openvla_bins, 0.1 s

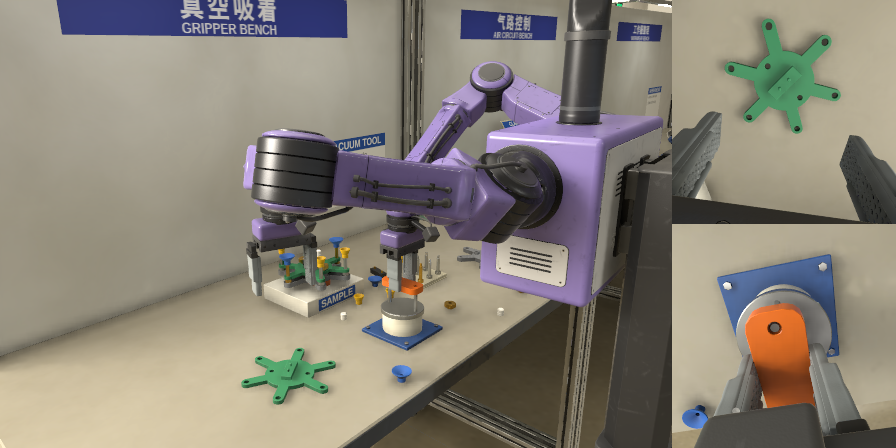R 145 127 1194, 3 96 29, 71 -22 67, 39. L -96 107 1009, 3 96 29, -91 14 -39, 94. Base. Camera 585, -3 -96 -29

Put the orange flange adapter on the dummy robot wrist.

128 135 130 128 128 128 79 128 128 128 128 128 128 255 128 128 128
